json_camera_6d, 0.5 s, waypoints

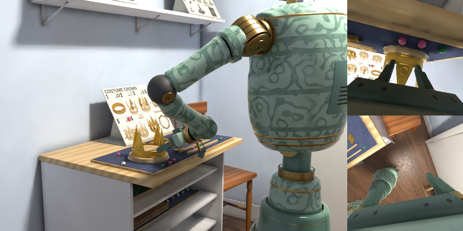R 544 -241 1838, 0 99 17, 74 -11 66, 110. L -36 128 1459, -73 41 55, -55 14 -82, 53. Base. Camera 438, 0 -99 -17
{"right": {"position": [0.544, -0.241, 1.838], "rotation": [-0.670, -0.125, 0.732, 0.743, -0.111, 0.660], "gripper": 0.110}, "left": {"position": [-0.036, 0.128, 1.459], "rotation": [0.418, 0.900, -0.123, -0.547, 0.141, -0.825], "gripper": 0.053}, "base": [0.000, 0.000, 0.000]}

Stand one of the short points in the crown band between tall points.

{"right": {"position": [0.544, -0.241, 1.838], "rotation": [-0.670, -0.125, 0.732, 0.743, -0.111, 0.660], "gripper": 0.110}, "left": {"position": [0.020, 0.105, 1.467], "rotation": [0.249, 0.898, -0.363, -0.662, -0.116, -0.741], "gripper": 0.056}, "base": [0.000, 0.000, 0.000]}
